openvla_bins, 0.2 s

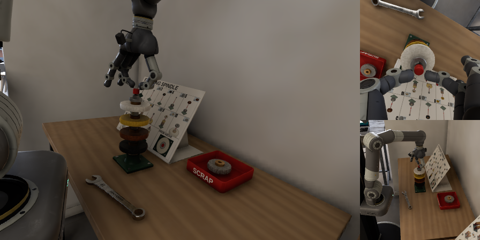R -141 -105 669, -17 94 31, -86 -29 41, 20, tips 0 -24 157, 30 95 176, 0 19 161, -30 95 176. Camera 374, 11 -95 -28

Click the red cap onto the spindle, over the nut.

130 108 122 128 128 128 73 128 121 128 128 142 121 128 137 127 128 144 119
